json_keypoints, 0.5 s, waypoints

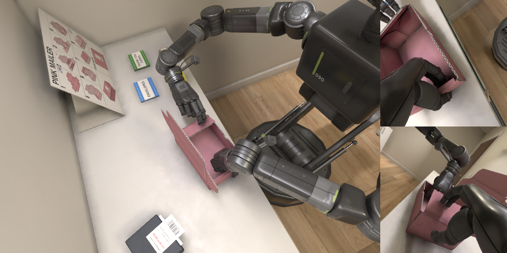R 505 -179 80, 4 57 -82, 5 82 57, 60, tips 15 10 124, 24 84 124, 6 85 125, -9 40 65, -21 39 59. L 506 33 18, 1 33 -94, 0 94 33, 5, tips 16 -35 124, 23 -55 123, 5 -55 122, -10 -43 56, -22 -42 51. Base. Camera 731 202 781, -23 -45 -86, -85 52 -5
{"right": {"points": [499.7, -247.6, 178.1, 502.8, -211.5, 57.0, 507.1, -146.4, 102.7], "thumb": [15.2, 9.6, 124.4], "index": [24.2, 83.9, 124.0], "middle": [6.5, 84.5, 124.7], "ring": [-9.5, 39.8, 64.5], "little": [-21.0, 38.8, 58.5]}, "left": {"points": [505.4, -6.6, 131.1, 506.2, 44.7, 21.9, 506.1, 21.2, 13.7], "thumb": [15.7, -35.1, 124.1], "index": [22.9, -54.8, 123.5], "middle": [5.0, -55.1, 122.2], "ring": [-10.4, -43.0, 55.7], "little": [-21.9, -41.5, 51.4]}, "base": [0.0, 0.0, 0.000]}

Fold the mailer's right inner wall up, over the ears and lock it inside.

{"right": {"points": [500.0, -236.1, 170.8, 504.4, -183.6, 61.0, 506.5, -149.8, 85.1], "thumb": [16.4, 36.7, 120.3], "index": [22.5, 68.4, 124.3], "middle": [6.5, 71.0, 123.2], "ring": [-9.5, 40.4, 62.9], "little": [-20.7, 38.9, 56.9]}, "left": {"points": [504.9, -8.1, 126.5, 505.2, 42.5, 17.3, 505.1, 23.8, 10.4], "thumb": [18.0, -64.1, 112.0], "index": [21.4, -45.4, 119.7], "middle": [5.0, -47.1, 118.7], "ring": [-10.6, -42.8, 56.1], "little": [-21.1, -41.0, 51.8]}, "base": [-0.1, 0.0, 0.000]}
